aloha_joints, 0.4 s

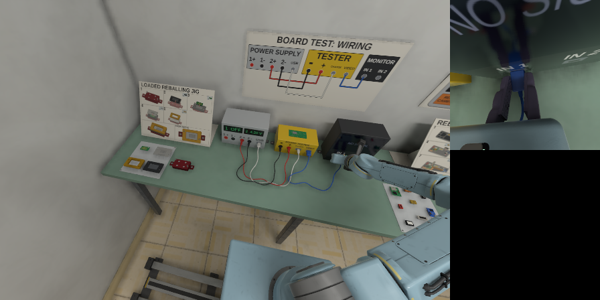R joints 63 73 54 99 -151 25 -100, 663 -261 54, 74 -2 -67, -2 -100 1, 20. Torso joints 525. Base. Camera 16 200 749, 64 13 -76, 20 -98 0
[1.101, 1.280, 0.937, 1.731, -2.638, 0.437, -1.749, 0.27, 0.525, 0.000, 0.000, 0.000]

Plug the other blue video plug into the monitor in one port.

[1.103, 1.280, 0.936, 1.730, -2.638, 0.433, -1.749, 0.24, 0.525, 0.000, 0.000, 0.000]
